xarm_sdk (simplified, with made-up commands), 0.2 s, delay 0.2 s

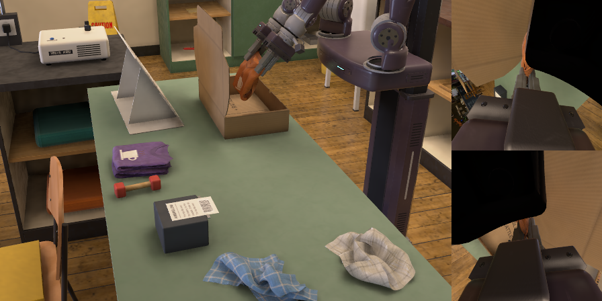R 430 -63 215, 67 0 -75, 75 0 67, 10. L 433 60 214, 66 1 -76, -76 0 -66, 7. Base. Camera 984 1673 815, -23 -86 -47, -96 26 -1
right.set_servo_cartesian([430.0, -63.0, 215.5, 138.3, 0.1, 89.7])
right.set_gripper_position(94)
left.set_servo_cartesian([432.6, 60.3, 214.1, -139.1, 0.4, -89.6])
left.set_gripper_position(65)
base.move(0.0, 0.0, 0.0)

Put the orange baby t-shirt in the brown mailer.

right.set_servo_cartesian([463.3, -61.3, 187.1, 137.7, -0.1, 89.7])
right.set_gripper_position(51)
left.set_servo_cartesian([464.9, 62.2, 185.3, -138.3, 0.5, -89.6])
left.set_gripper_position(38)
